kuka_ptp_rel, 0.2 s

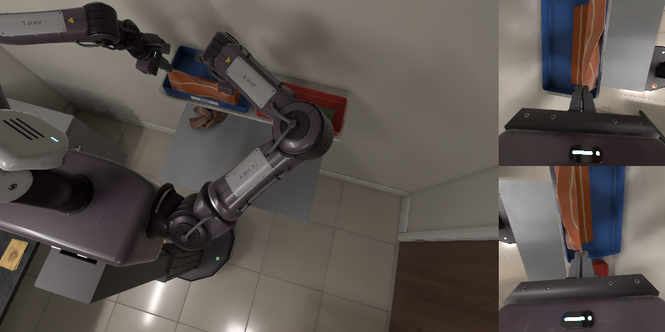R joints 129 37 -125 106 -59 14 67, 543 -151 1255, 28 11 -95, 96 1 28, 2. L joints 120 33 -113 104 -61 11 72, 541 75 1255, 28 -20 -94, -96 0 -28, 2. Torso joints 942. Base. Camera 62 -351 2041, 27 8 -96, 28 -96 0

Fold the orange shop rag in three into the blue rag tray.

R: PTP_REL {A1 -1.75, A2 -0.71, A3 -0.48, A4 -1.97, A5 1.57, A6 -1.33, A7 -0.95}
R: GRIP(2.9)
L: PTP_REL {A1 -0.96, A2 -1.00, A3 -1.33, A4 -1.96, A5 1.86, A6 -0.96, A7 -1.13}
L: GRIP(2.4)
